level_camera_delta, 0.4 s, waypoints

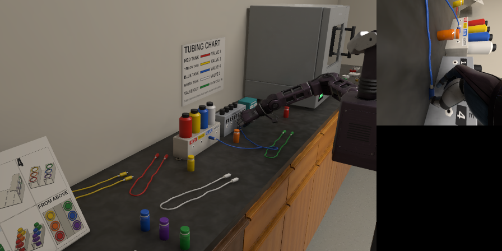R 271 629 1681, -35 74 57, -85 0 -53, 13, tips 13 21 105, 13 57 106, 6 37 62, -8 34 56, -18 33 50. Base. Camera 653, 0 35 94, 100 -1 0

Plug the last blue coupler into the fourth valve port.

R498512505500500500500t500500500i500500500r500500499l500500500 B500500500
